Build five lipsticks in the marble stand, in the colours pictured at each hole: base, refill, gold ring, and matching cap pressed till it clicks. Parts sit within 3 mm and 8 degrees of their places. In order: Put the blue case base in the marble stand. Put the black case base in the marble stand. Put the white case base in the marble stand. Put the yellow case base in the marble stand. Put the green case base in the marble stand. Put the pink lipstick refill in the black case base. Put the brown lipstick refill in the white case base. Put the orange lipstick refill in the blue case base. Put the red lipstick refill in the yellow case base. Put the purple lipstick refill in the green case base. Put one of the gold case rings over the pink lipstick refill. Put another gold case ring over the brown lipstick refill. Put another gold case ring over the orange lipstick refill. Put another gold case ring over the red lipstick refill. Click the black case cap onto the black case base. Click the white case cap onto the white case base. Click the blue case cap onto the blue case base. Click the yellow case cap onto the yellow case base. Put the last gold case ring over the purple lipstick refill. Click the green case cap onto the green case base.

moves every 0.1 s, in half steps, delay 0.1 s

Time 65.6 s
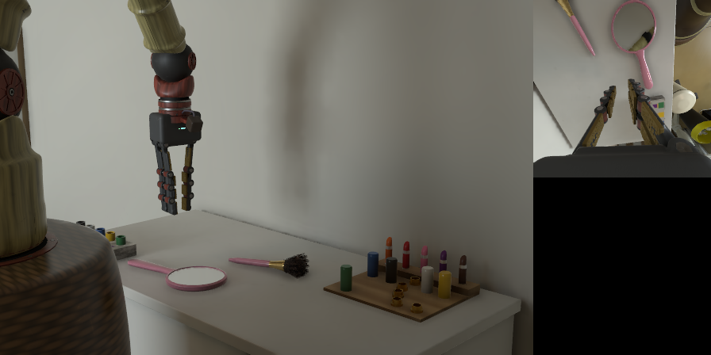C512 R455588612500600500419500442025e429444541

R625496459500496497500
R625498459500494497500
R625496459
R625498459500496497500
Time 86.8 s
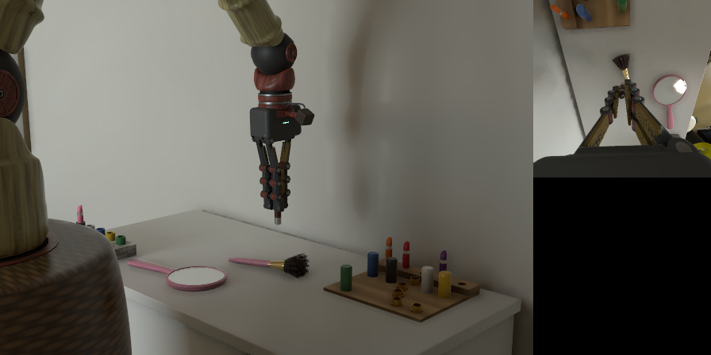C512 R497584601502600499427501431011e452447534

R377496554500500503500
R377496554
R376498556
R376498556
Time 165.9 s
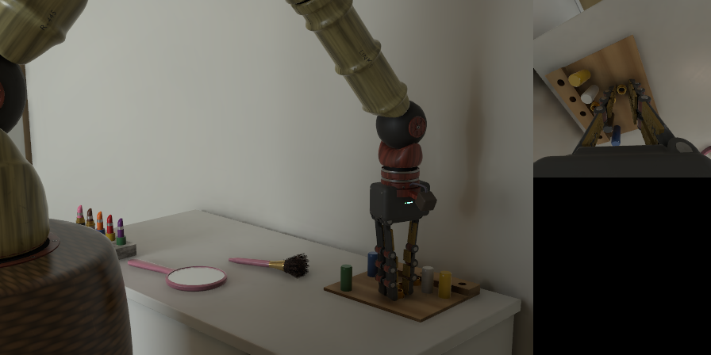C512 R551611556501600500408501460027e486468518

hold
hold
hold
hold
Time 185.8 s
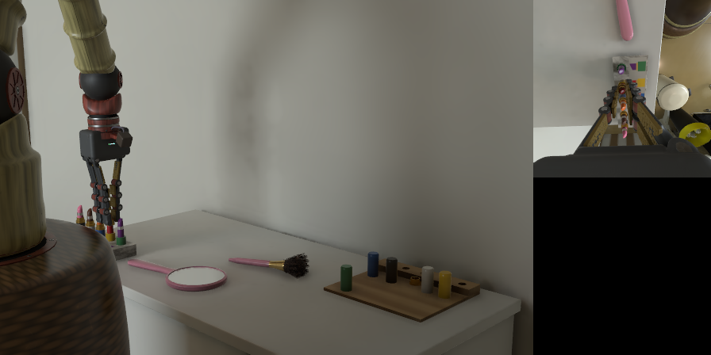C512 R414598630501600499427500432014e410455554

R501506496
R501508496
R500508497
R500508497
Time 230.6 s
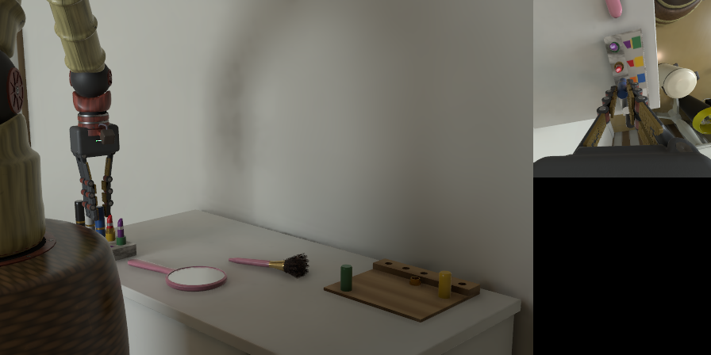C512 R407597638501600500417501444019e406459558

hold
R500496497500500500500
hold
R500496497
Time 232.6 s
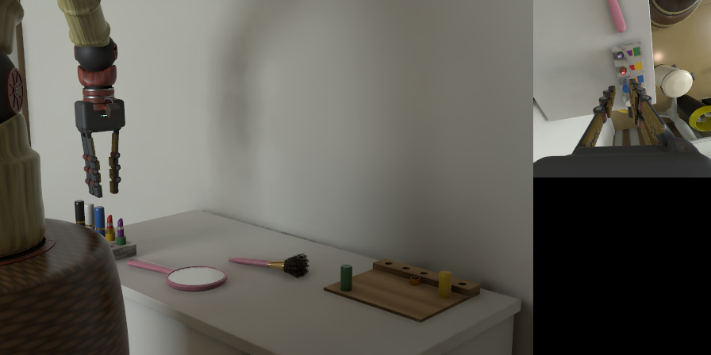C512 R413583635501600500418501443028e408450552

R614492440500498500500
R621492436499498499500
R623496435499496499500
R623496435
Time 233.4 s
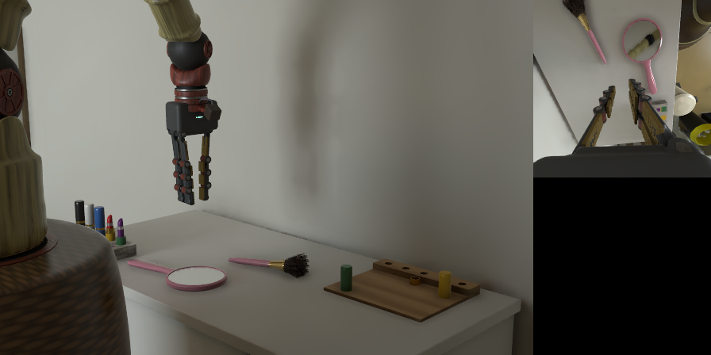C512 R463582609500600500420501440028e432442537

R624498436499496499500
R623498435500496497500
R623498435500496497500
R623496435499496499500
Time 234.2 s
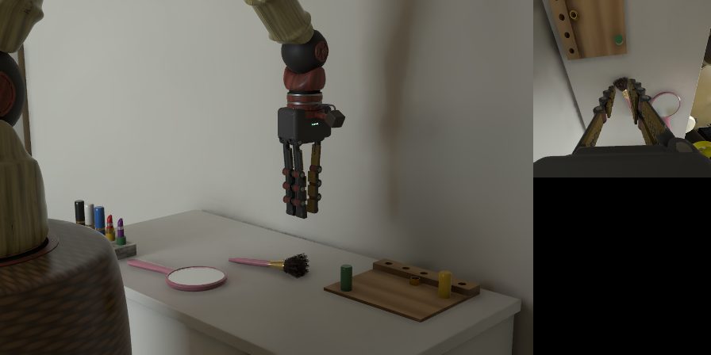C512 R516582583500600500424500435028e458445526

R624504436499496499500
R624506436499496499500
R624512436500496497500
R621518436
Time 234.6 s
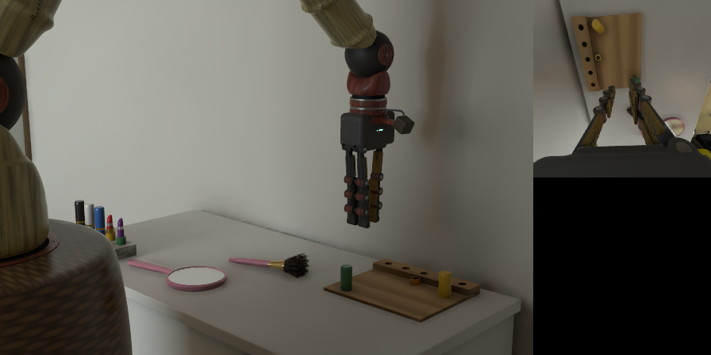C512 R542584570500600500426500433028e472451520

R616528439500498497500
R607538445
R581546458
R553548473
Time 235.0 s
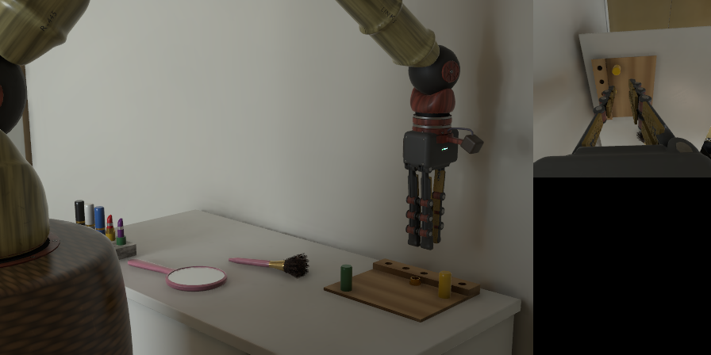C512 R566591558500600500427500432028e486462516

R525536488
R508522497
R500508500
R497502500
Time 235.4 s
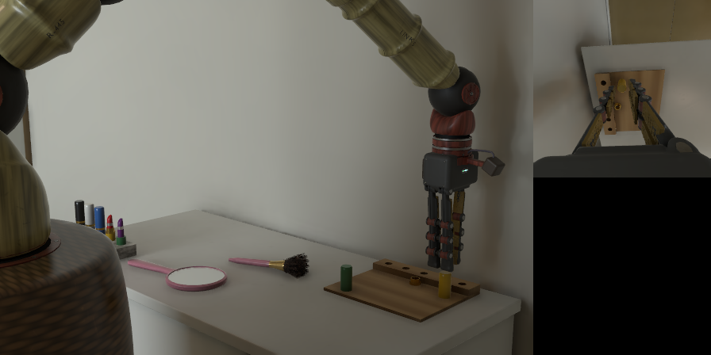C512 R571598555500600500427500432028e492470515

hold
hold
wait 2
R494496503
hold
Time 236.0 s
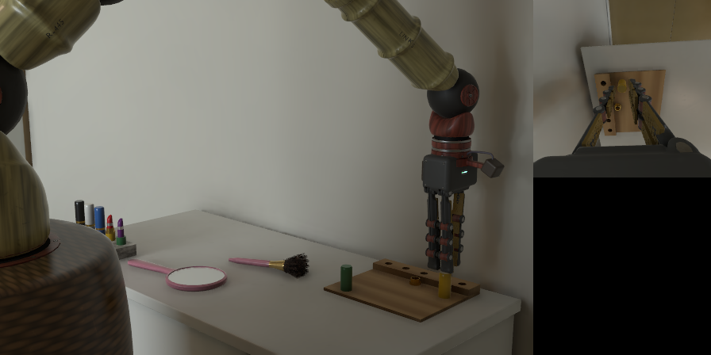C512 R571599555501600500427501432028e492471515

hold
hold
R497504500
R497514500
R497526500
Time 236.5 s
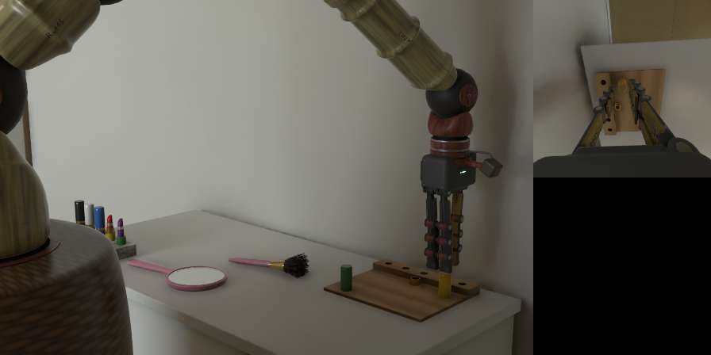C512 R571599556501600500427501432028e492471515

R499530501
R497524500
R497514500
hold
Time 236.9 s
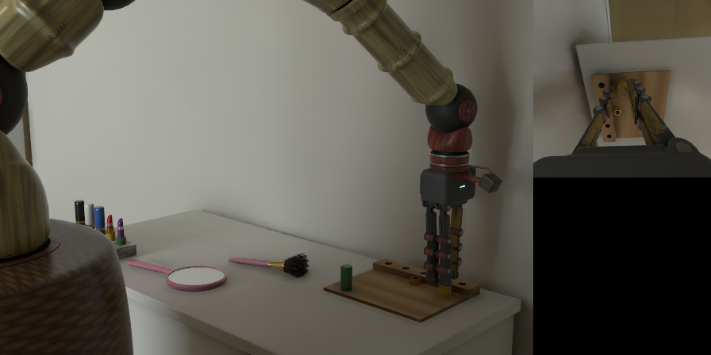C512 R571606556501600500427500432028e494475516

R499498499
hold
hold
R497496500500500500472
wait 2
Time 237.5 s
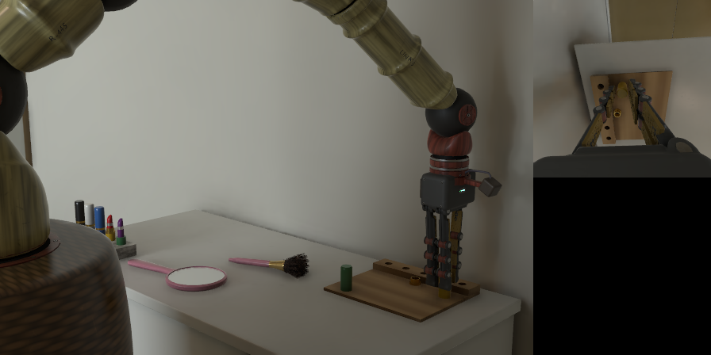C512 R571607556501600500427501432028e494476516

hold
hold
hold
hold
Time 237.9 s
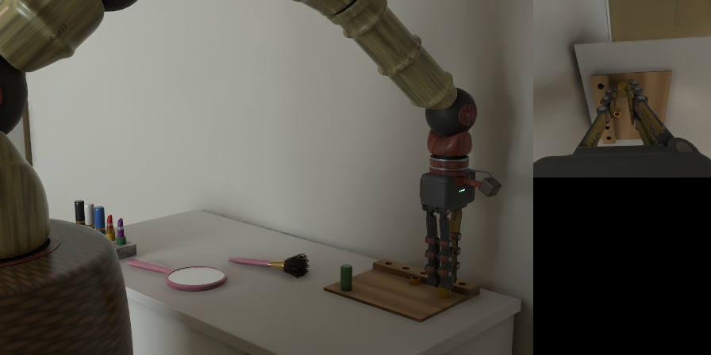C512 R571607556501600500427501432019e494476516

hold
R497494500
R497482500
R494466500
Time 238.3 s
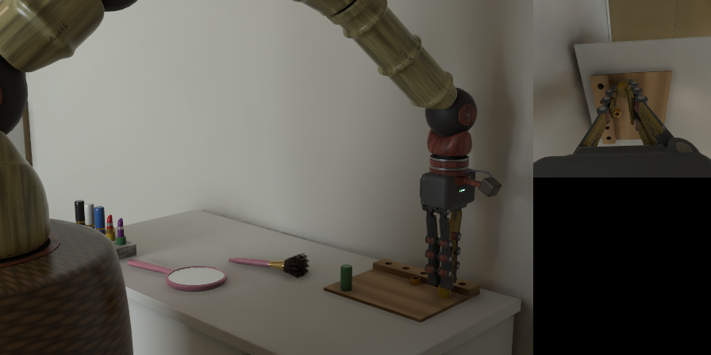C512 R571607556501600500427501432019e494476516

R489438503
R476416508
R457406520
R432416532
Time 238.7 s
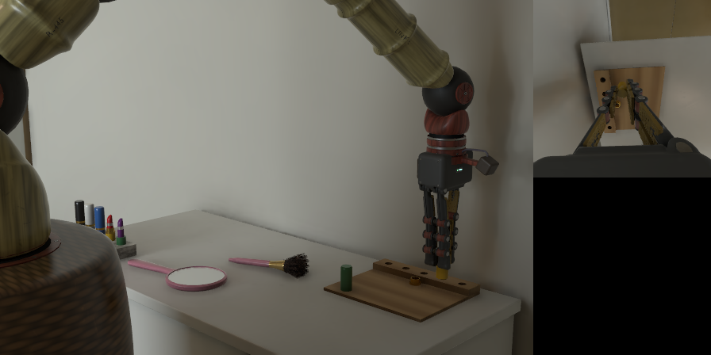C512 R569595557501600500427501432019e490467515

R408440545499502501500
R390466552
R377486557499502501500
R376494558500504500500
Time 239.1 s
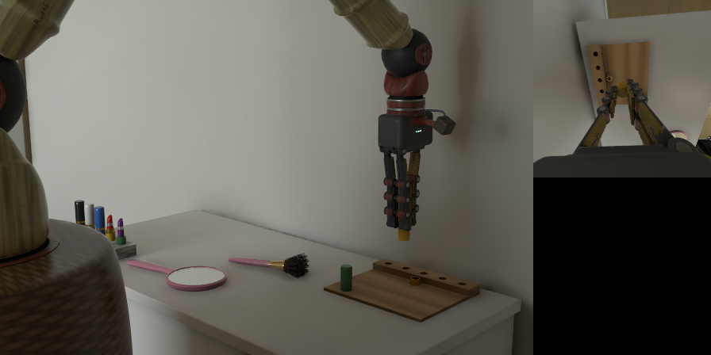C512 R554583564502600500426501433019e477453517

R377498557501504501500
R377498557500504503500
R377496557500504503500
R377496557501504501500
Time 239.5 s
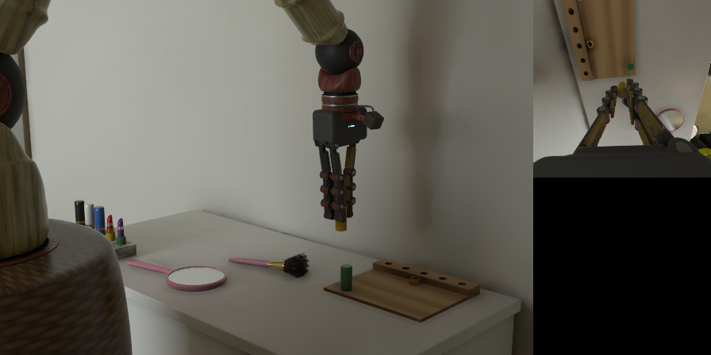C512 R525582578502600500424501435019e463446523

R377498557501504501500
R377498557500504503500
R378498556500504503500
R378498556503504503500
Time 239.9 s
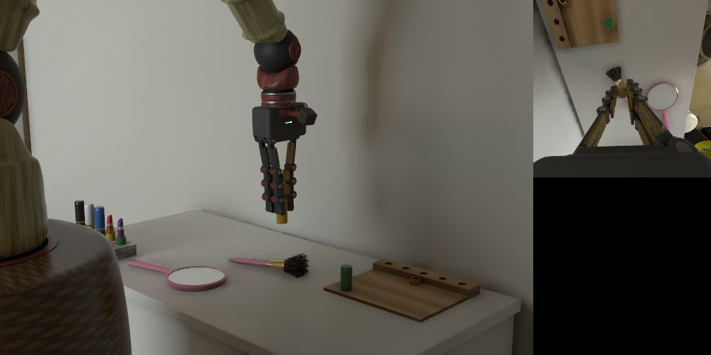C512 R499582590502600499422501437019e450442528

R377498557503504503500
R376496556500504503500
R377496557500504503500
R378496558501504501500
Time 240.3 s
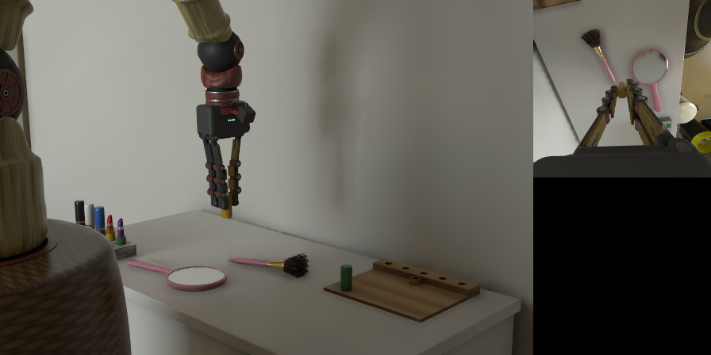C512 R473582602502600499421501439019e437441533

R378496558501504501500
R377496557501504501500
R377498557503504503500
R378498556503504503500
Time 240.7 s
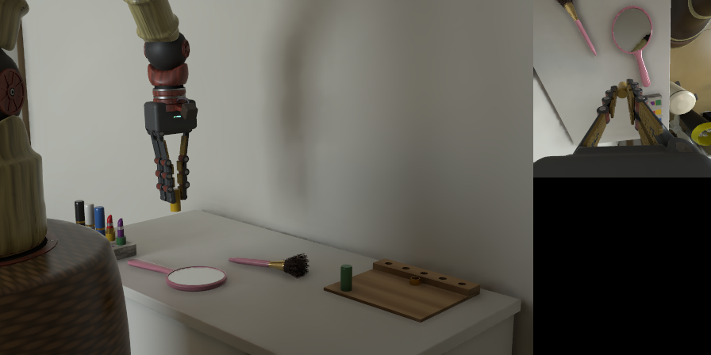C512 R447582614502600499419501442019e425442540

R383496554
R391498551500502503500
R412506541
R439514530
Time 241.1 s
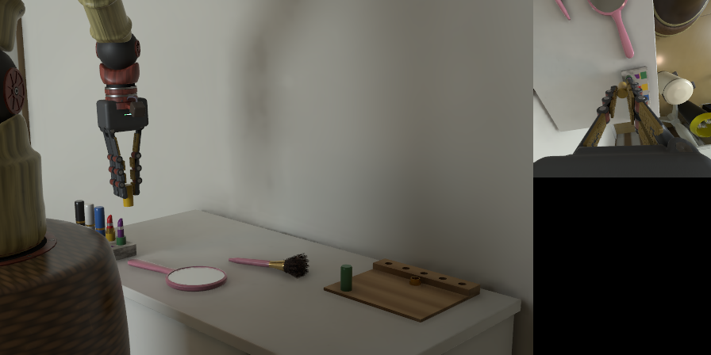C512 R422582626502600499418501443019e413445546

R468516514
R489512503
R499506499
hold
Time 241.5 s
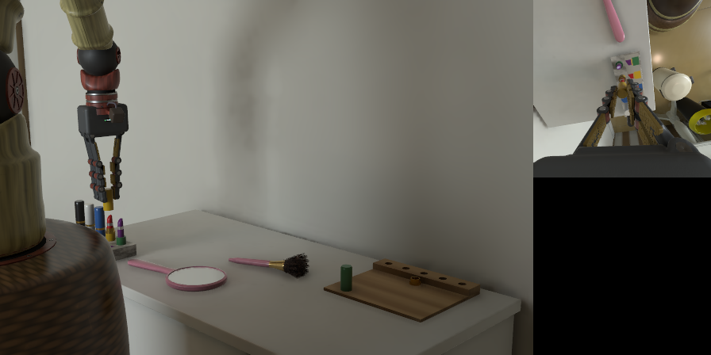C512 R413586630501600499417501444019e410448550

hold
hold
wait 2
R503496494
hold
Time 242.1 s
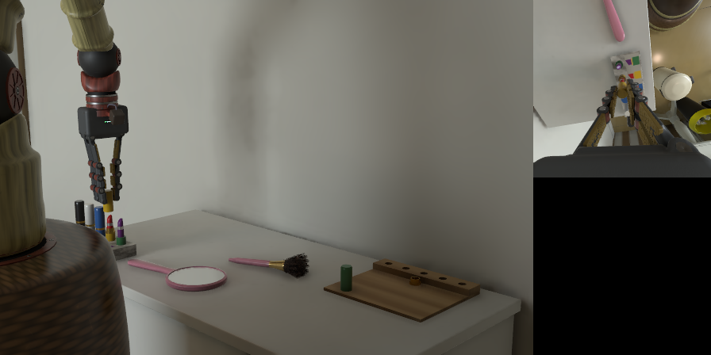C512 R413586630501600500417500444019e410449550

hold
hold
R500500497
R500506497
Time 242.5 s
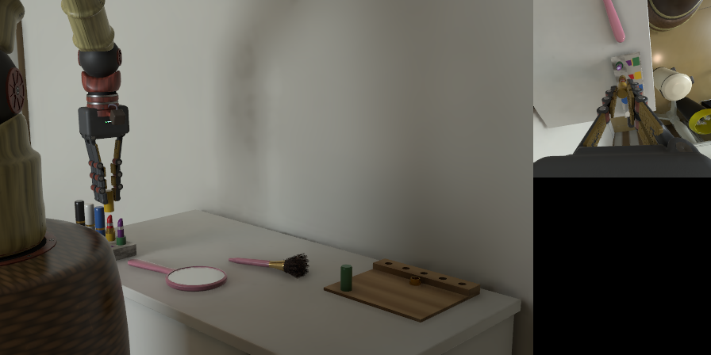C512 R414586630501600500417500444019e410449550

R500514497
R500520497
R500524494
R500522497
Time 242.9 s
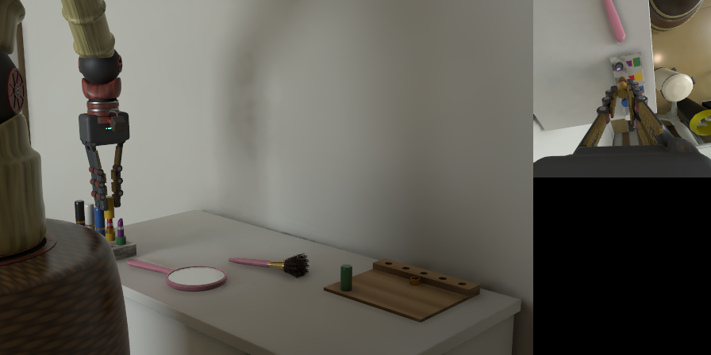C512 R414591630501600499417500444019e410451551

R500516497501496499500
R500508497501490499500
R500506497500480500500
R500504497500468500500
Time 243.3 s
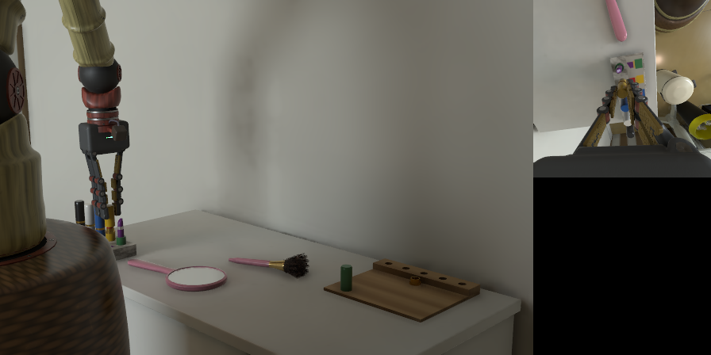C512 R414594630501600500420501439019e410453553

R500504497500464500500
R500504497501466501500
R500510494501478501500
R500514494
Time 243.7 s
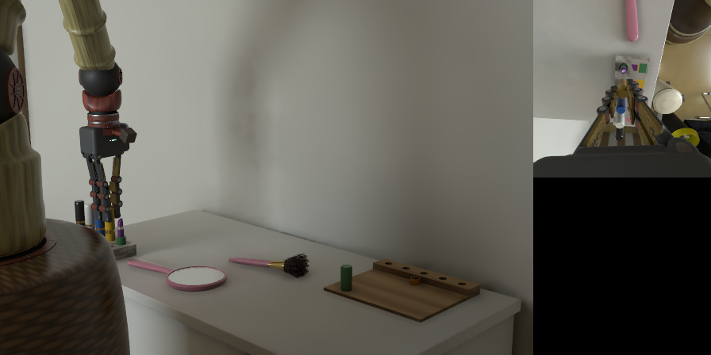C512 R414596630501600500437501422019e410454553

R498514493
R500520492
R500520492499500499500
R500516492
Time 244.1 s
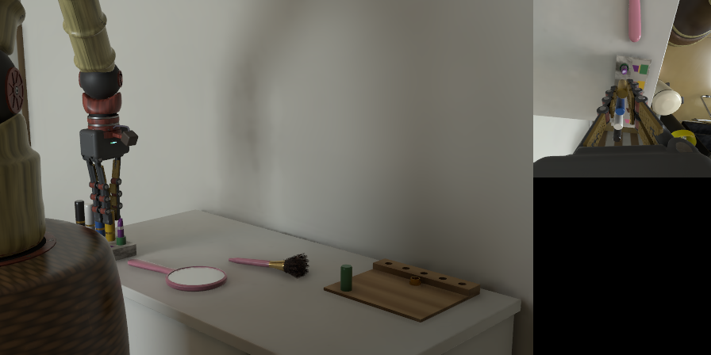C512 R414597630501600501439501421019e410454554

R500508494
R501500496
R501498496
R500498494
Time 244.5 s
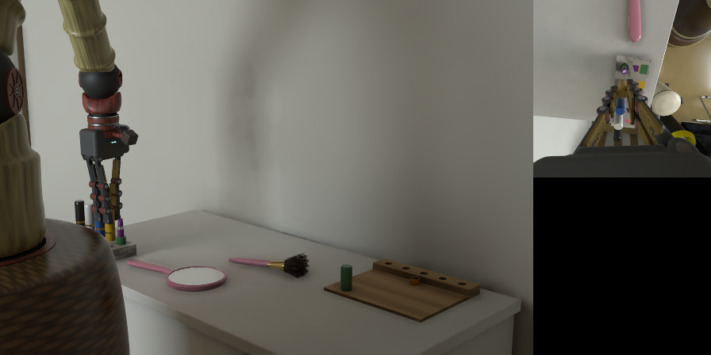C512 R414597630501600500439501421019e410455554

hold
hold
R500498494500500500510
R501498496500500500507
hold
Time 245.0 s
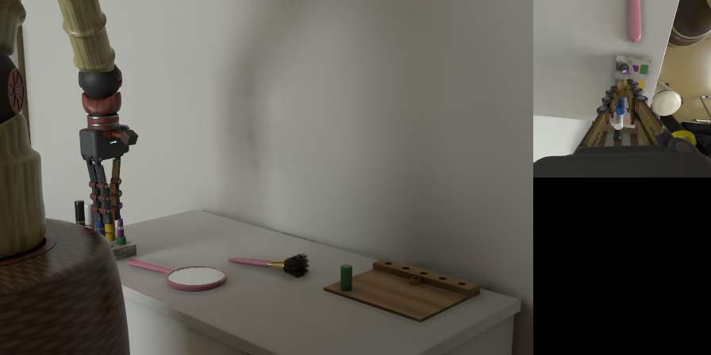C512 R414597630501600500439501421019e410454554

hold
hold
hold
R497488497
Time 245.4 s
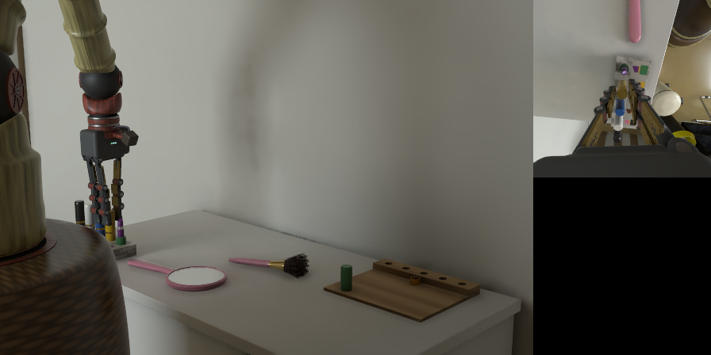C512 R414597630501600500439501421026e410454554

R497476497
R500460497
R504448496
R521450490500504500500
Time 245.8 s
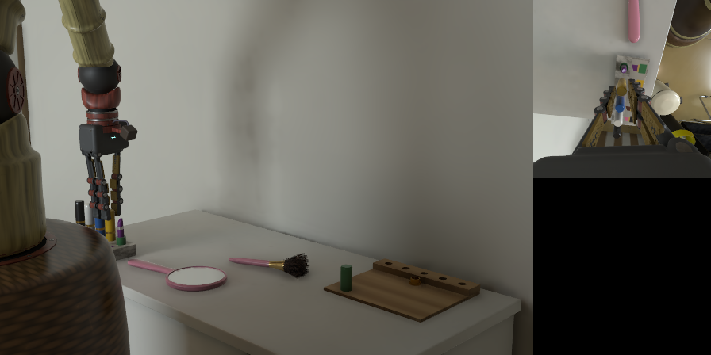C512 R414593629501600500439501421026e410452552

R545466479500508500500
R573484470500514500500
R599492459500520500500
R613496450500526500500
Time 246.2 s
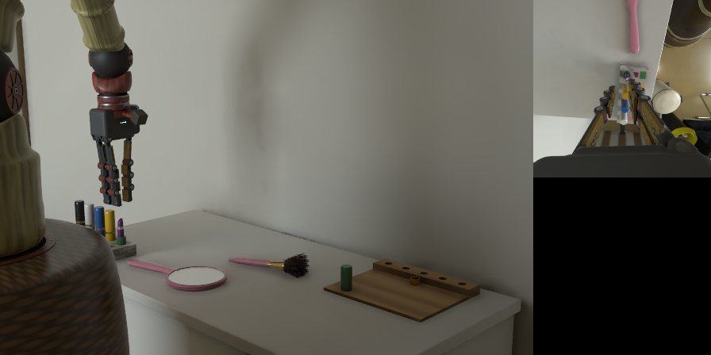C512 R422586626501600501435501424026e414447547

R619496447500530500500
R619498447499534499500
R620496449499536499500
R619498447499538499500
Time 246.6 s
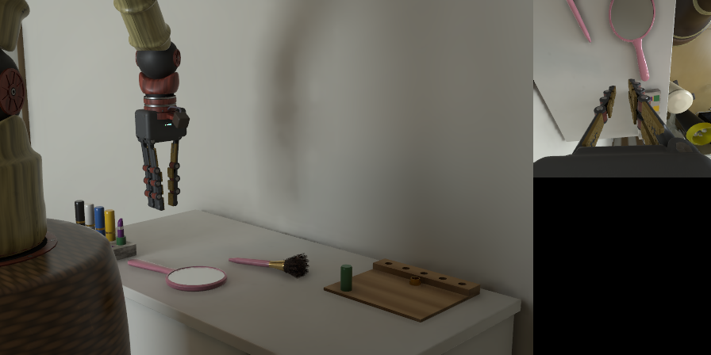C512 R444586617500600500422501437026e426444542

R620498449501540499500
R620496449501542499500
R622496447499542499500
R622496447499542499500
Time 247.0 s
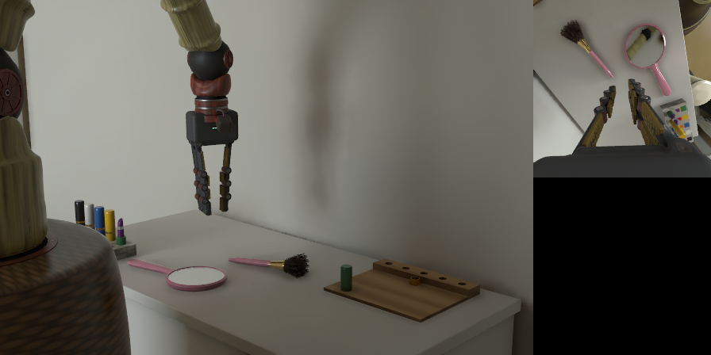C512 R473586606500600501406500465026e439444537

R620498449500544497500
R620496449500544497500
R619498447499542499500
R620500449499540499500
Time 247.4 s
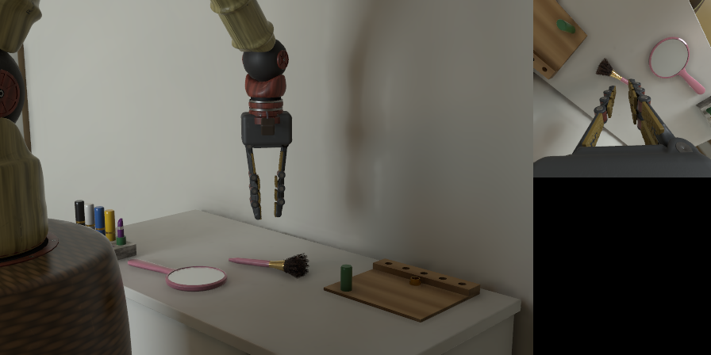C512 R499586595500600500400500496026e452446532

R622502450500538497500
R620506449500536497500
R619512447500536497500
R617518449501532499500
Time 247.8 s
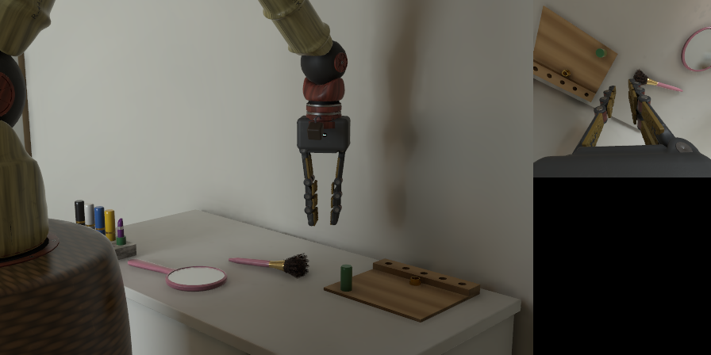C512 R524588585500600499403500525026e465452528

R617526449501528499500
R609536452500522497500
R597548459500516497500
R571554468500510497500
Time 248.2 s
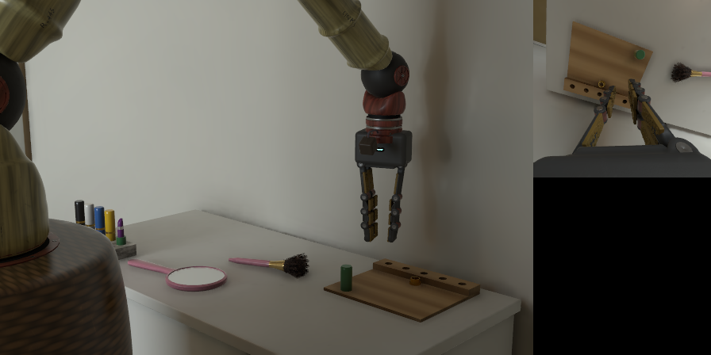C512 R549594575500600500410500544026e480462524

R543554480
R520542491
R504526498
R500510500
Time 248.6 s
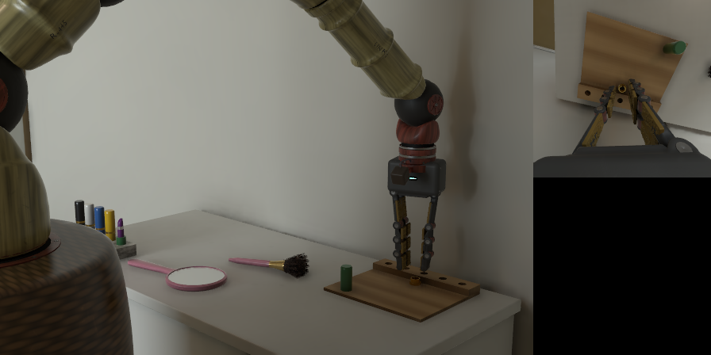C512 R561605570500600499413501548026e488473524

R497502500
hold
hold
hold
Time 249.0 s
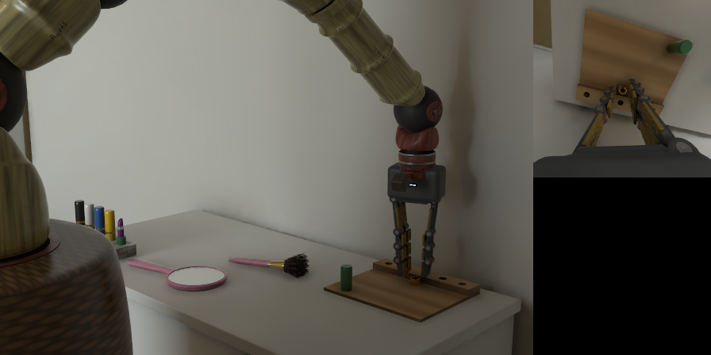C512 R561607570501600500412501548026e489475524

hold
hold
R497496500
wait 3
R496502499
R496506499
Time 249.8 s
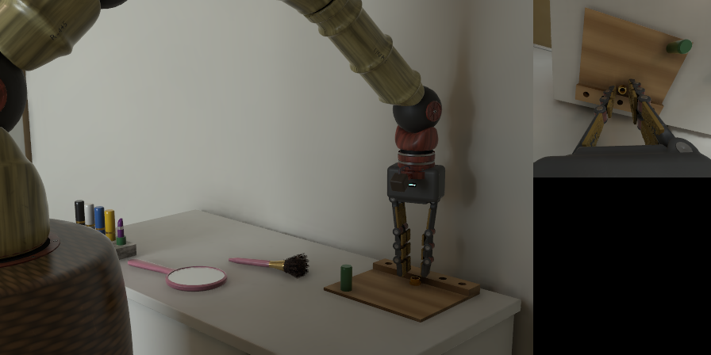C512 R561607570501600500412501548026e488475524

R496512499
R497514500
R497512500
R500506500
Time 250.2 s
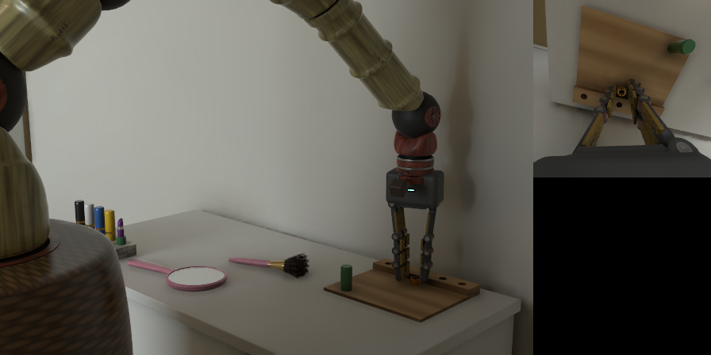C512 R560610570501600499412501548026e489476525

hold
hold
hold
R497496497500500500483
hold
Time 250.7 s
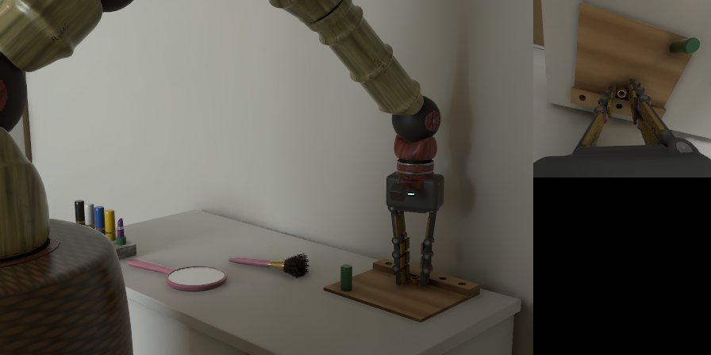C512 R560611570501600499412501548026e489477525

hold
hold
hold
hold
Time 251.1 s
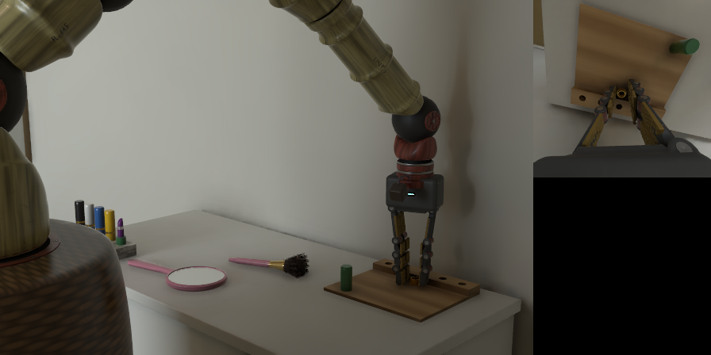C512 R560611570501600499412501548025e489477525

hold
hold
hold
hold
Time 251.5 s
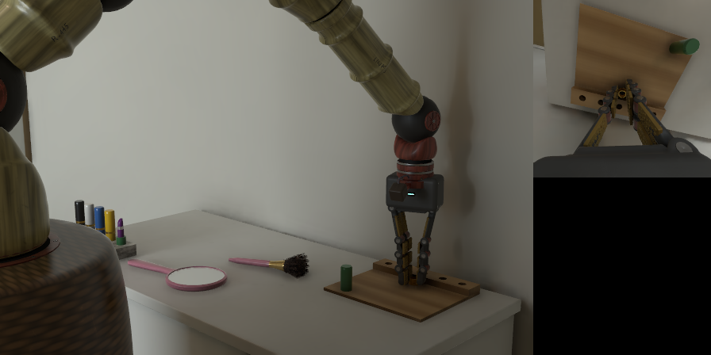C512 R560611570501600499412501548015e489477525

R499490499
R497476500
R493452502
R485424505500498500500
R465408511500494500500
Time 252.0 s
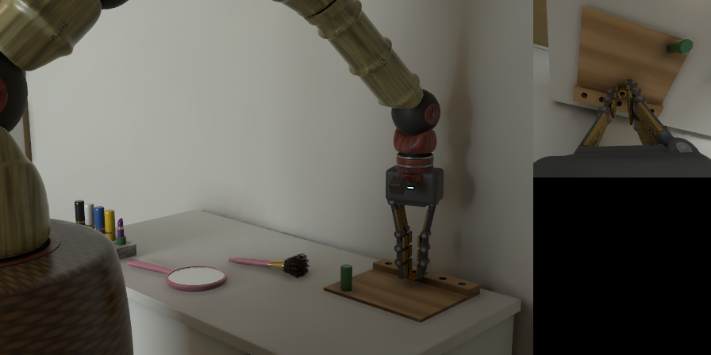C512 R560607571501600500412501548015e488474524

R440408520499490501500
R413428531499486501500
R391456540499480501500
R377480546499474501500
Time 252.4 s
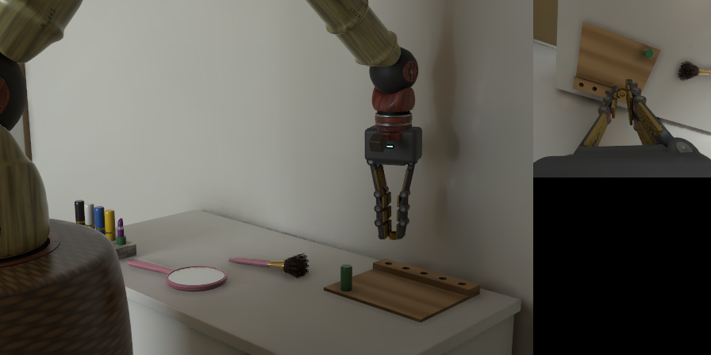C512 R548589575502600500409502542015e478459524

R371492546499470501500
R371496546500468503500
R370498544500466503500
R371498546500462503500
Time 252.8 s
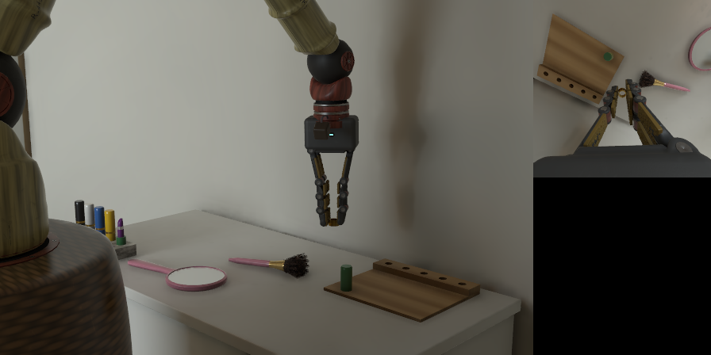C512 R522587584502600499403502522015e463450528

R370498544500460503500
R371496546500462503500
R371496546501462501500
R371498546501460501500
